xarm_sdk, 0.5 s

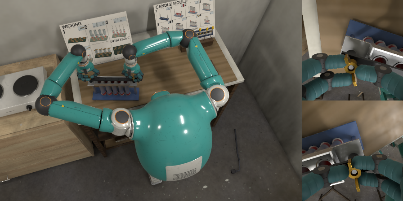R 342 111 1049, 0 1 -100, -53 -85 -1, 6, tips 0 -13 129, 12 8 131, -12 13 131. L 411 347 1054, 1 0 -100, -4 -100 0, 5, tips 0 12 129, 12 -14 132, -12 -7 129. Base. Camera -417 200 2193, 46 -11 -88, -27 -96 -2
right.set_servo_cartesian([341.7, 111.3, 1049.3, -179.5, -0.1, -32.0])
right.set_gripper_position(39)
right.move_thumb(0.0, -12.8, 129.2)
right.move_index(11.5, 7.5, 130.6)
right.move_middle(-11.5, 12.6, 131.2)
left.set_servo_cartesian([411.0, 347.4, 1053.9, -179.9, -0.3, -2.1])
left.set_gripper_position(35)
left.move_thumb(0.0, 12.0, 128.6)
left.move_index(11.5, -14.0, 131.6)
left.move_middle(-11.5, -6.8, 129.5)
base.move(0.0, 0.0, 0.0)

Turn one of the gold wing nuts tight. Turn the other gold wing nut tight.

right.set_servo_cartesian([340.9, 112.8, 1049.5, -179.5, 0.0, -31.6])
right.set_gripper_position(192)
right.move_thumb(0.0, -23.2, 129.2)
right.move_index(11.5, 25.2, 129.5)
right.move_middle(-11.5, 22.2, 130.1)
left.set_servo_cartesian([413.0, 346.1, 1053.7, -180.0, -0.5, -1.9])
left.set_gripper_position(194)
left.move_thumb(0.0, 22.1, 128.6)
left.move_index(11.5, -24.7, 130.6)
left.move_middle(-11.5, -24.9, 130.7)
base.move(-0.1, -0.2, 0.0)
